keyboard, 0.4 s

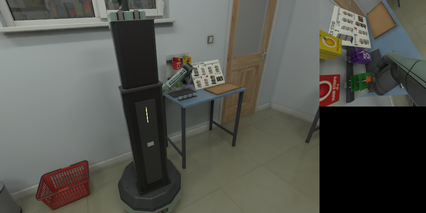R 178 434 1521, -55 35 76, 72 66 22, 7, tips 18 38 148, 21 74 150, 8 54 77, -14 52 68. Base. Camera 622, -3 43 90, 100 8 0

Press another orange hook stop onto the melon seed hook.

> a4 w8 x7
